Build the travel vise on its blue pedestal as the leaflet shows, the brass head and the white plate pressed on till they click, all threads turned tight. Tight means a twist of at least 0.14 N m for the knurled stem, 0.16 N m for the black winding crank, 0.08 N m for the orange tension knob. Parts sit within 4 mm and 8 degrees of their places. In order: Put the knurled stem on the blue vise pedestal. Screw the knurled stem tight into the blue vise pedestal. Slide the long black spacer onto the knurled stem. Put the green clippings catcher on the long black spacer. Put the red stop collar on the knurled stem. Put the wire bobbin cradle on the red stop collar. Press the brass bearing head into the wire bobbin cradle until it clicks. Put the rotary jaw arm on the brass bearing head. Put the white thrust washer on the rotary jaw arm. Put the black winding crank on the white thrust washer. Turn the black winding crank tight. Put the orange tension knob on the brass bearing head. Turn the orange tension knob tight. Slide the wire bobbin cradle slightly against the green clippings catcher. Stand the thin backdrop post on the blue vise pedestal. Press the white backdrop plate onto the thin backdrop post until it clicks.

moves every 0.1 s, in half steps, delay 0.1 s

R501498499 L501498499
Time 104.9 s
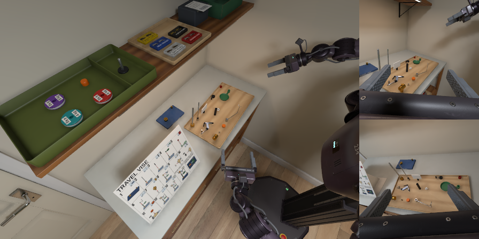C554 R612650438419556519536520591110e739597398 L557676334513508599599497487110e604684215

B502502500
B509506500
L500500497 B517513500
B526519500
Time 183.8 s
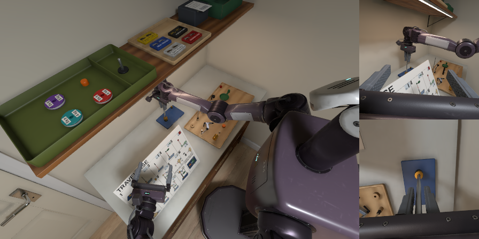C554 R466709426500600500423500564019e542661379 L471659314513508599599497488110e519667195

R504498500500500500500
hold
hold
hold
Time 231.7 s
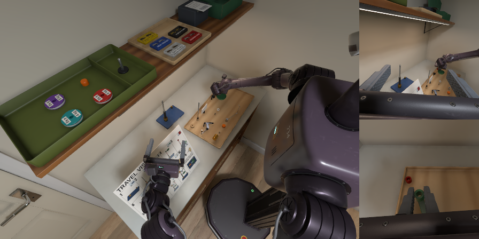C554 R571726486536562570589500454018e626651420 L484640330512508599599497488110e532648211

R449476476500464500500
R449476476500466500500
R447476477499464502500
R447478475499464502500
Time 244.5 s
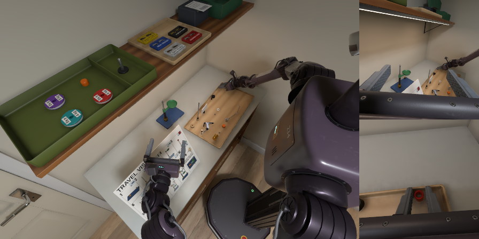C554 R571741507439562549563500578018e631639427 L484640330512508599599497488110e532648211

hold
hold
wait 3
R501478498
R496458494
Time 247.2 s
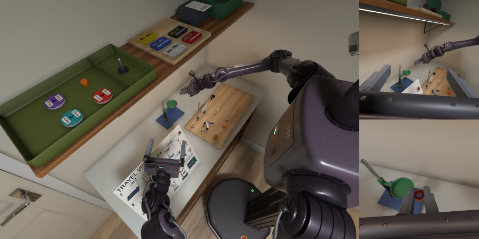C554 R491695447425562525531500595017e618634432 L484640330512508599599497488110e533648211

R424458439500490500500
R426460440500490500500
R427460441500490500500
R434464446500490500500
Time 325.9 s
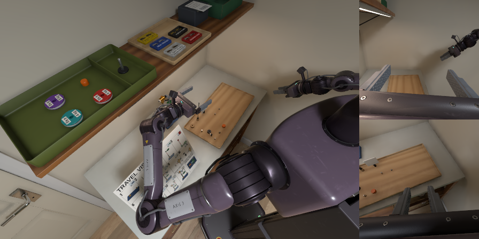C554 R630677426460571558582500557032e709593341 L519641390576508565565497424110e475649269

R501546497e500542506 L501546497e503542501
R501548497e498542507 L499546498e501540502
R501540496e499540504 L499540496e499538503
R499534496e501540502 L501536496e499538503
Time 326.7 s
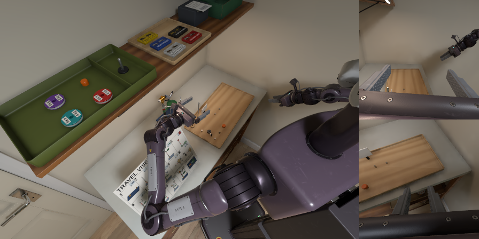C554 R630696426460571558583500557032e709610342 L519660390576508565565497424110e475666269

hold
hold
R501500497
hold
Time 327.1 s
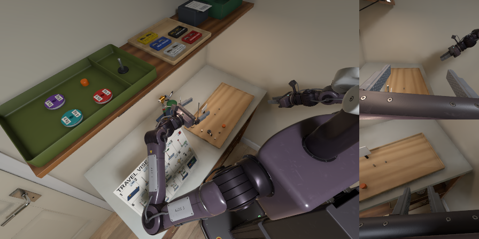C554 R630697426460571558583500556032e709613341 L519661390576508565565497424110e475669269

hold
E513500
E539501
E573503
E603504
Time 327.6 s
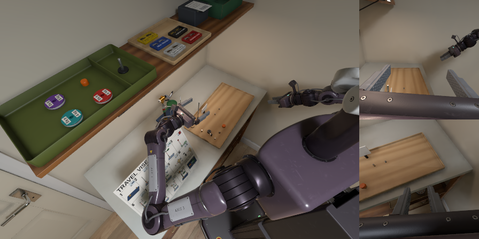C554 R630697426460571558583500557032e709613341 L519661390576508565565497424110e475669269

E624504
E632504
E624504
E602504
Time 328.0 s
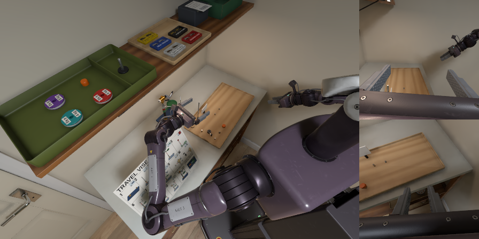C554 R630697426460571558582500557032e709613341 L519661390576508565565497424110e475669269

E568503
hold
hold
hold
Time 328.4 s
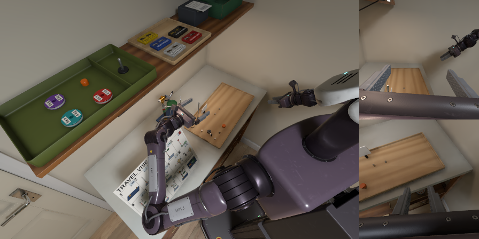C554 R630697426460571558582500557032e709613341 L519661390576508565565497424110e475669269

hold
hold
hold
L502500497500498500496
L504500501492492502500
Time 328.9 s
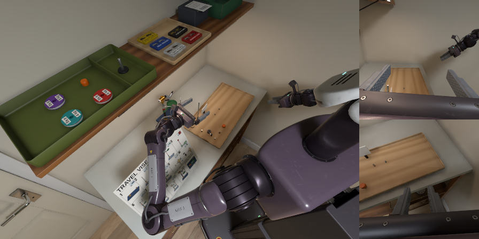C554 R630697426460571558583500557032e709613341 L519661390575508565566497425110e475669269

L507500504483486500491
L510502507477484502500
L512504508474482502484
L510504509473478501500
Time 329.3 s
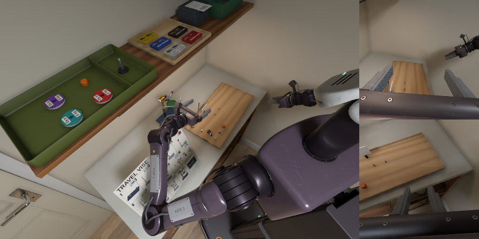C554 R630697426460571558583500557032e709613341 L521662391568518571573488433095e475669269

L510504509473478501495
L512504508472478503500
L510502507472478503494
L510502507473478501500
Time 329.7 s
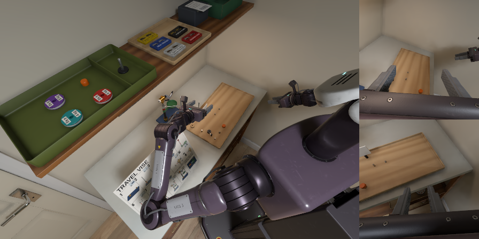C554 R630697426460571558583500556032e709613341 L524663394555535576583476450083e473668273

L510504507473478501494
L511504505472478503500
L511502505472478503495
L511502505472478503500e491474578
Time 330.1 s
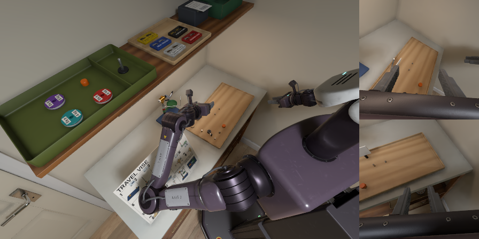C554 R630697426460571558583500556032e709613341 L526664396542552575590468471072e471666284

L511504505473478501494e489460577
L509502504471478500500e491450578
L511502502470480501496e496442584
L511502502472480503500e495426576
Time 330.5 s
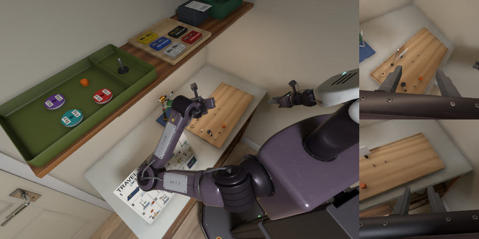C554 R630697426460571558583500556032e709613341 L528665398529568568594465494062e469657301

L512506501472478503497e491406564
L512508501473478501500e494394552
L509512501473478501496e507398551
L509518501472478503500e517410553
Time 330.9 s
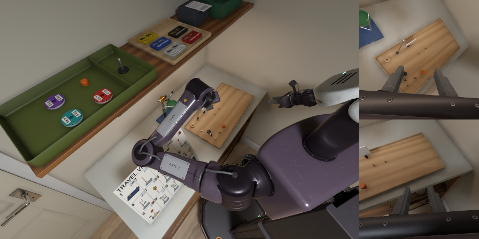C554 R630697427460571558583500556032e709613341 L531667399518581555593468517055e467638315

Re502510501 L510526500470478501495e524426550
Re501506503 L510538500473478501500e531446547
L510552500473478501495e533462544
Re497496508 L511574498473480501500e534472542
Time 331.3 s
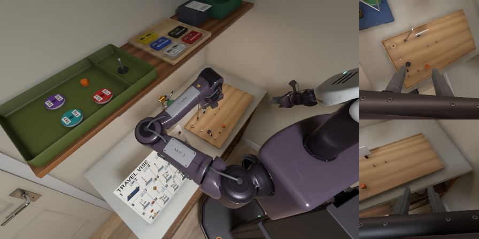C554 R630697427460571558582500557032e709614341 L534675400508592538589475540045e472621326

L510590500477482502500e539480543
L508600498479482503500e538484540
L508600496480484501500e542490541
L507600497483486500500e542518541
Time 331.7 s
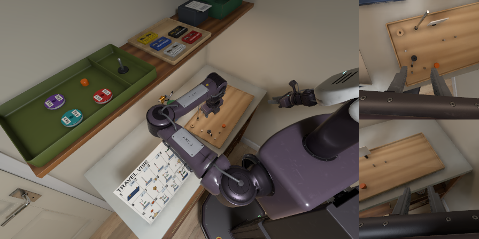C554 R630697427460571558583500556032e709613341 L536695400503598521582486556045e480616335

L508600498483484500500e541542540
Re501506503 L508600498483484500500e546550539
L508596498483486500500
L507578497484490502500
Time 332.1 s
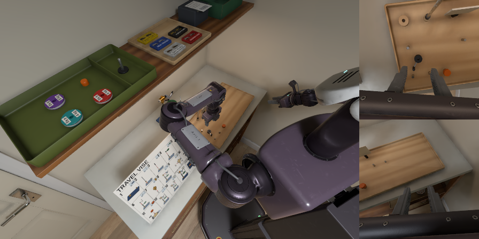C554 R630698426460571558582500557032e709613342 L538719401500600507574495567045e489623344

L504554498490492500500
L502530494
L499508494500498500500
hold
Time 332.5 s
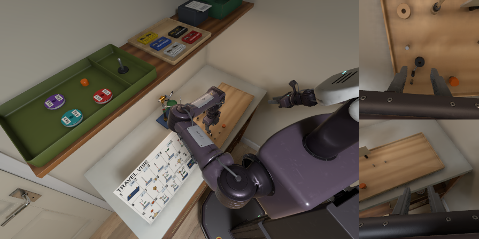C554 R630697427460571558583500557032e709613341 L539729401500600500571500570045e496631347

L501496498500500500500
hold
hold
Le499516497
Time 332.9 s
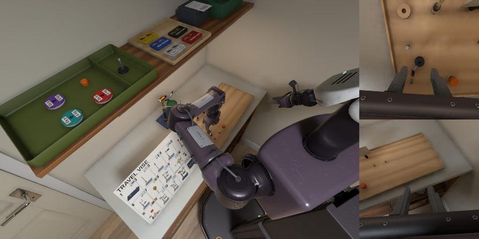C554 R630697426460571558583500557032e709613341 L539729401500600500571500571045e496631348

Le496534492
Le497542491
L497500498e502538494
Le502528494
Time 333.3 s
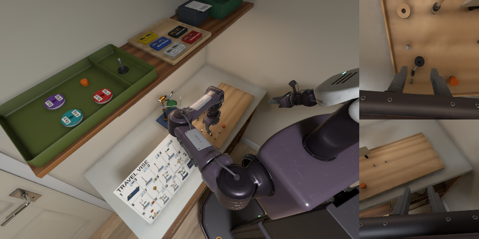C554 R630697426460571558582500557032e709613341 L539729401500600500571500571045e495637346

hold
hold
L501518498e512498508
L501538498500502500500e514502507
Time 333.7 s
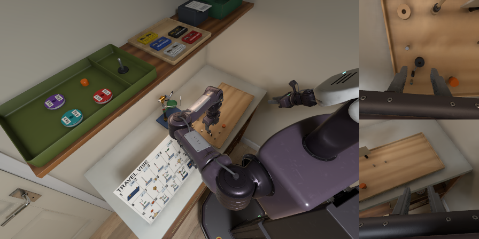C554 R630697426460571558582500557032e709613341 L539729401500600500571500571045e495640345

L500548500e517512507
L501550498e518520505
L499542497
L499530497
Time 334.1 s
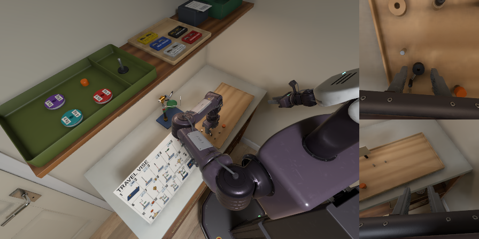C554 R630697427460571558583500556032e709613341 L539740401500600499571501570045e498642347

L499516497
hold
L499498497
L499498497500500500460
L499498497500500500460
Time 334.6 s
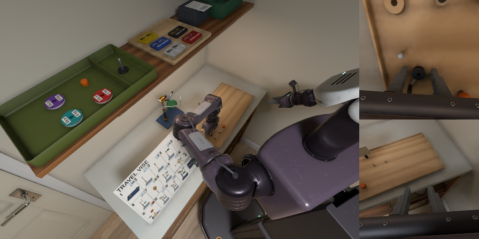C554 R630697426460571558583500557032e709613341 L539743401500600500571500570045e499645347

L499498497500500500460
L499498497501500498460
L499498497501500498472
hold
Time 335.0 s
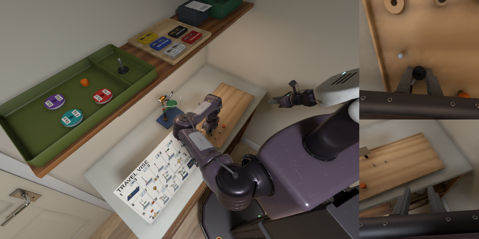C554 R630697426460571558583500556032e709613341 L539743401500600500571500570025e499645346

hold
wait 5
L498496496
L499496494
hold
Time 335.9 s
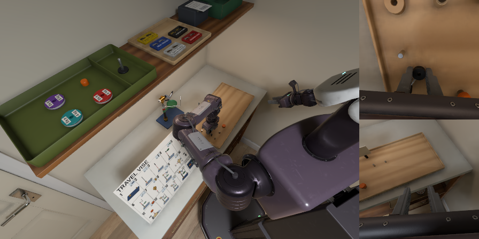C554 R630697426460571558583500557032e709613341 L539743401500600500571500570025e499645346

hold
hold
R487484498497500505500 L497480498
R471468497495498511497 L495462497
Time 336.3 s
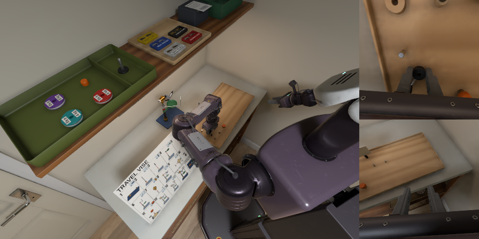C554 R630697426460571558583501556032e709613341 L539743401500600500571500570025e499645346

R449454497492496516500 L484454499498492489500
R430444501489496519500 L472456498495482479500
R413454504489498519500 L463462501495478475500e457486474
R400470505492498519500 L460470502495476472500e459480475
